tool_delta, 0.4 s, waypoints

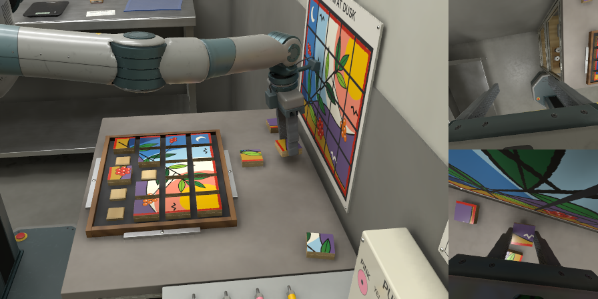R 162 624 995, 14 99 3, 25 0 -97, 53. L -191 363 1501, 0 100 0, 10 0 -99, 128. Base. Camera 673, 0 54 84, 100 0 0

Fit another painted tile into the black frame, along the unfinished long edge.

R340519464500500507494 L500501499
